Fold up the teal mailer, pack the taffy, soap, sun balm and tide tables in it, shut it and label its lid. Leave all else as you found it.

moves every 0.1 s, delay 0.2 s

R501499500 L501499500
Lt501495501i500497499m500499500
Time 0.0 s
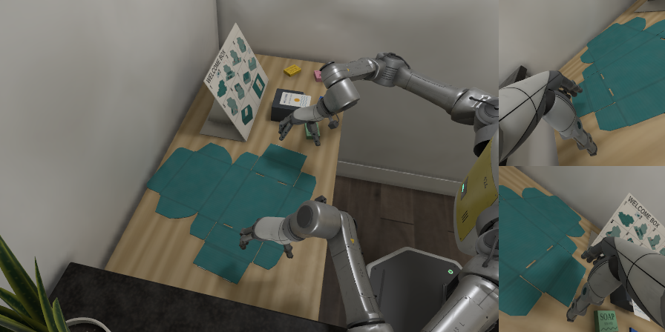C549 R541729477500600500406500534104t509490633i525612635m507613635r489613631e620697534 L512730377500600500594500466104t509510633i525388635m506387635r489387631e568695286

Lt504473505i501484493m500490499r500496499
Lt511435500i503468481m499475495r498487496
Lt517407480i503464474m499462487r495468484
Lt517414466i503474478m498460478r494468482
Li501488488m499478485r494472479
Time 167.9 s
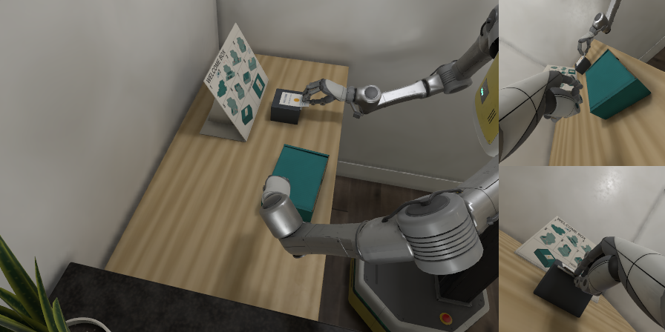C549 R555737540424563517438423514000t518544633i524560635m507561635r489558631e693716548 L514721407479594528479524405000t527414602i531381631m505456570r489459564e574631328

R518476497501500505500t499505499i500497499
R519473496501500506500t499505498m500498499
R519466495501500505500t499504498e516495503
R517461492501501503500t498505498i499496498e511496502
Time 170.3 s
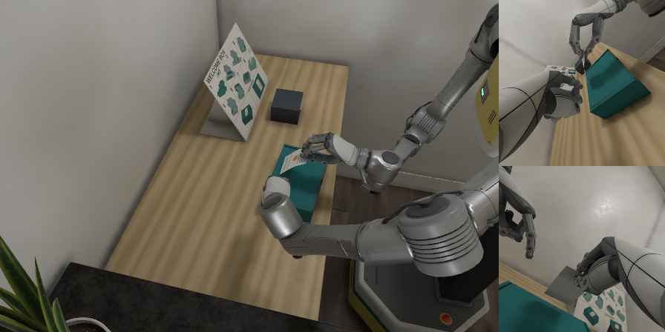C549 R541714446419553527450415517000t518545633i525557635m506559634r489557631e652725493 L515721407479594528479524405000t527414602i531381631m505456570r489459564e574631328

Rt496506498
Rt496505498
R500502501499500500500t496505498
R498506502498501501500t496505498e493497504
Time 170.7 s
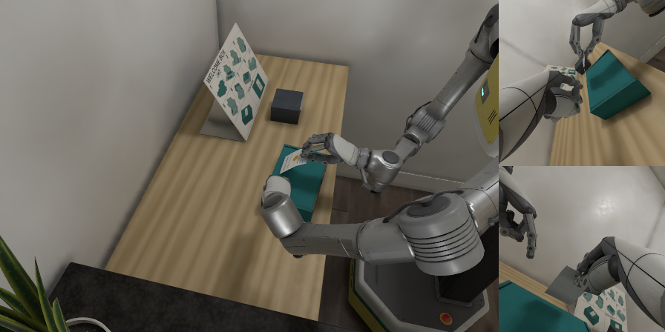C549 R542714446420553527450415517000t518545633i524558635m506559634r489557631e652726494 L515721407479594528479524405000t527414602i531381631m505456570r489459564e574631328

R497509503497501501500t496505498e489496506
R497510503497501501500t496506498e489497506
R498510503t496506498e492498503 L500502509
R499507501t496506498 L497506523
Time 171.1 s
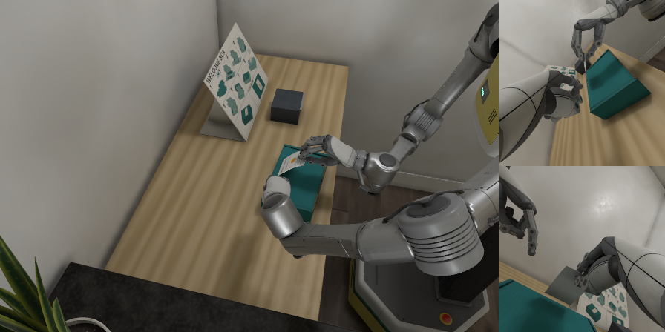C549 R540718447419553526451415521000t518545633i524558635m506559634r489557631e649725496 L515721407479594528479524405000t527414602i531381631m505456570r489459564e574631328

R504509500t496505498 L498510536500500499500
R511513498t496505498 L503512544
R515516497t496505498 L508514545
R514518496t496506498 L513516540
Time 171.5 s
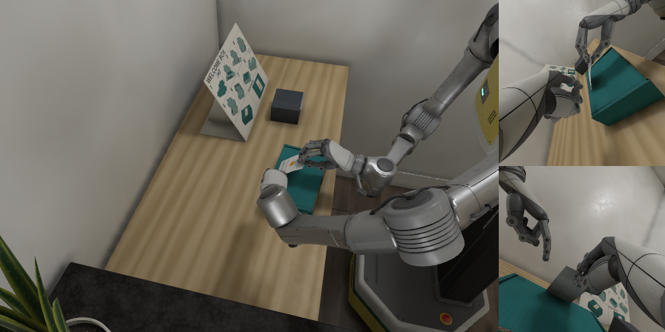C549 R542724446419553526451415521000t518545633i524558635m506559634r489557631e650725496 L514727423480594528479524405000t527414602i531381631m505456570r489459564e569635336

R512520496t496506498 L514518529
R509520497t496506498m500497499 L511518518
R505515499t496505498 L507516509
Rt496505498 L504516503
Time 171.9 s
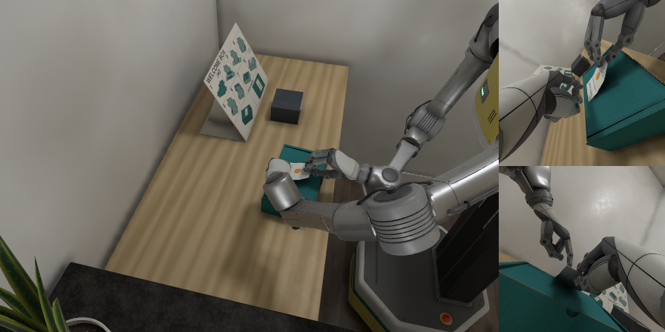C549 R546731445419553526451415521000t518545633i524558635m506559634r489557631e653726496 L519734434480594528479524405000t527414602i531381631m505456570r489459564e566643342

R502500501t496506498 L502515501
Rt496506498 L501515500
Rt496506498 L501511501
Rt496506498
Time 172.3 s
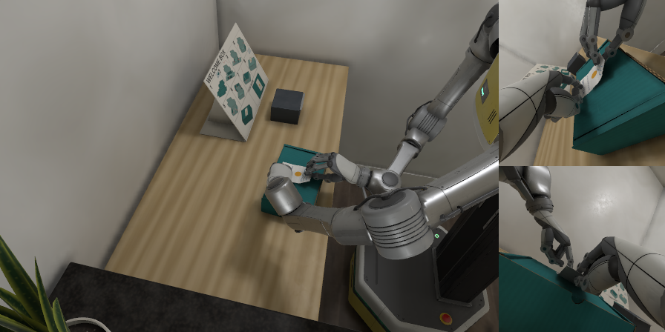C549 R547733444419553526451415521000t518545633i524558635m506558634r489557631e653726496 L519741435480594529479524405000t527414602i531380630m505456570r489459564e567649343

Rt496506498 Li501504502
Rt496506498 Li502505502
Rt496506498 Li502506502
Rt496506498 Li502506502
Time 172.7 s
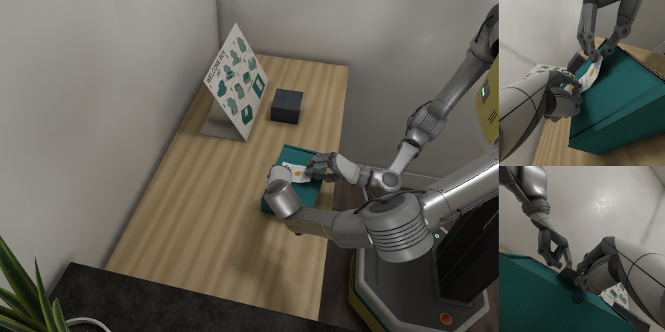C549 R547733445419553526451415521000t518545633i524558635m506558634r489557631e653726496 L519741434481593530479526406000t527414602i530378630m505456570r489459564e567651343

Rt496506498 Li502507503
Rt496506498
Rt496506498 Li502507503
Rt496506498 Li502508503
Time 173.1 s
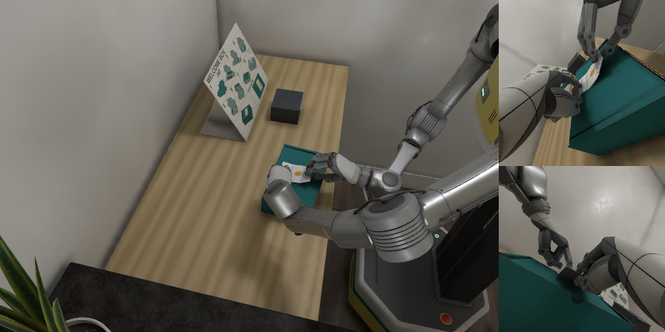C549 R547733445419553526451415521000t518545633i524558635m506558634r489557631e653726496 L519741435481593531479526406000t527414602i531379630m505456570r489459564e567651343

Rt496506498 Li502508503
Rt496506498 Li502509503
R501498501499500499500t497505498
R499496502498500495500t499502500i500499500m500499500 L502506500i502509503
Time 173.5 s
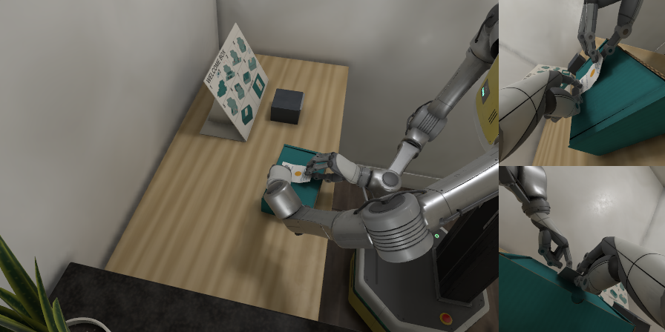C549 R547733445419553526451415521000t518545633i524558635m506558634r489557631e653726496 L519741435481593531479527406000t527414602i531379630m505456570r489459564e567651343

R498495503496500490500t500499500i500501500m500501500e501500496 L502507500i501510503
R496496504494500483500r500501500e495499497 L502507500
R493498504493500478500t500499500i500501500m500501500r500502500e486496498 L502508501
R491498504492499475500t500498500i500502500m500501500e476492501 Li502512504
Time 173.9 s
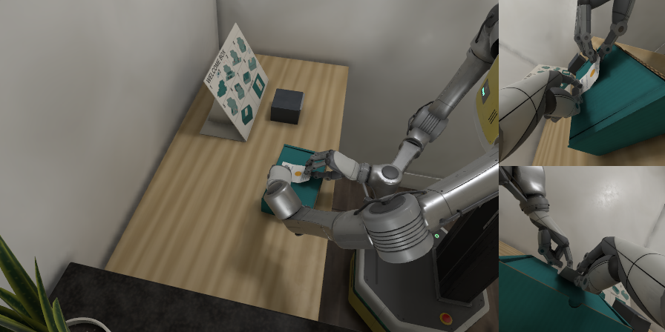C549 R546733445431569522436428526000t518544633i524559635m506559634r489557631e653726495 L519741435481593531479527406000t527414602i531379630m505456570r489459564e567651343

R491498503492499473500t499496500i500503500m500503500r500504500e466488504
R493499502492499473500t499491500i500506500m500506500r500508500e461484506 L501507500
R495500501492499473500t498488501i500506500e460482507 Li502513505
R498501500492499474500t498488502m500504501r500505501e466483503
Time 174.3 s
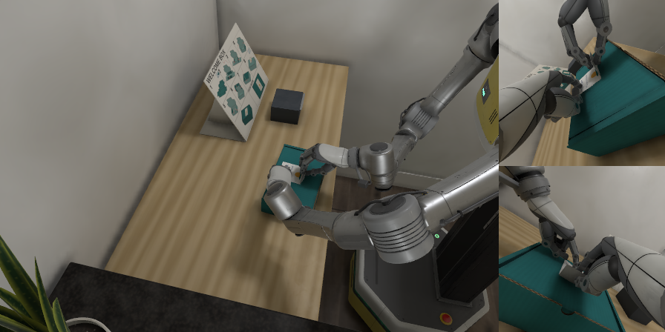C549 R544733446459590512415457532003t517543632i524562635m506562634r489562631e641721497 L519742435481593532479528406000t527414602i530379630m505456570r489459564e567652343

R501502500493500477500t498490502r500502501e473486500 Li502514505
R506500499495500483500e481489501
R511498497496500488500r500501500e490494499 Li502514505
R516495495498500494500t499495501
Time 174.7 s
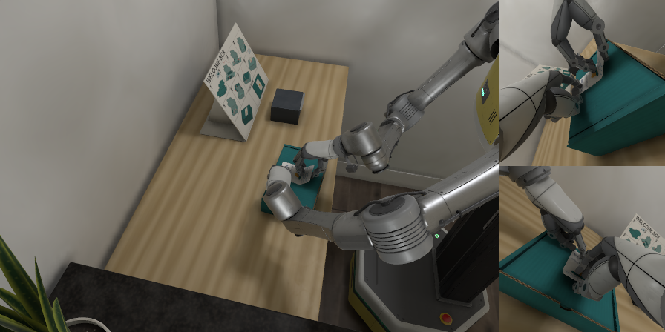C549 R545735445491600502406491533017t516534634i524566635m506566635r489567632e629716499 L519742435482593532479528406000t527414602i532379630m505456570r489459564e567652343

R519492493 Li499516505
R518491495t500501500e500499501 L500507500i498517505
R514491496t501504499e493496507 L499507500495499502500i498517505
R507494499t501505499e493496506 Li498516505
